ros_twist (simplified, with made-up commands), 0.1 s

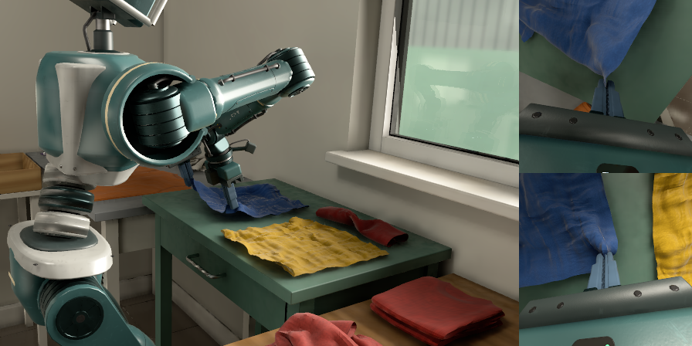R 382 61 870, 32 2 -95, -2 -100 -3, 2. L 380 304 871, 32 0 -95, -95 -5 -32, 2. Base. Camera -340 -1106 1291, 55 80 -24, 83 -56 4

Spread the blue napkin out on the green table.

right_twist: {linear: {x: -0.076, y: 0.001, z: -0.038}, angular: {x: -0.01, y: 0.08, z: 0.02}}
right_gripper: {position: 0.000}
left_twist: {linear: {x: -0.072, y: 0.000, z: -0.037}, angular: {x: 0.05, y: 0.10, z: 0.00}}
left_gripper: {position: 0.003}
cmd_vel: {linear: {x: 0.000, y: 0.000}, angular: {z: 0.00}}
